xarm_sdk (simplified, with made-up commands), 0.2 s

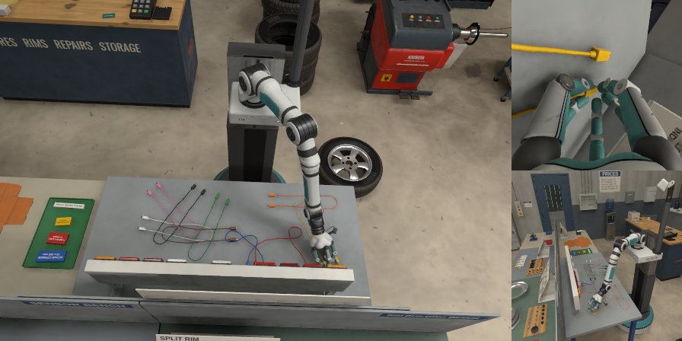R 700 365 876, 70 30 -64, 71 -33 62, 21, tips 0 -23 147, 15 -5 146, 10 13 147, -9 13 147, -22 -5 146. Base. Camera 1206 4 2393, -55 1 -84, -3 100 4
arm.set_servo_cartesian([699.8, 364.6, 876.4, 136.2, -26.7, 88.1])
arm.set_gripper_position(111)
arm.move_thumb(0.0, -22.5, 146.6)
arm.move_index(15.3, -5.1, 146.4)
arm.move_middle(9.6, 13.2, 146.7)
arm.move_ring(-9.5, 12.8, 146.8)
arm.move_little(-21.8, -5.0, 146.4)
base.move(0.0, 0.0, 0.0)

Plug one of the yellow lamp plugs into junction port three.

arm.set_servo_cartesian([699.6, 364.0, 882.9, 136.3, -26.6, 87.6])
arm.set_gripper_position(0)
arm.move_thumb(0.0, 1.5, 134.6)
arm.move_index(-8.8, 2.9, 128.4)
arm.move_middle(-6.4, -8.8, 127.7)
arm.move_ring(6.5, -9.2, 127.8)
arm.move_little(8.2, 3.0, 128.4)
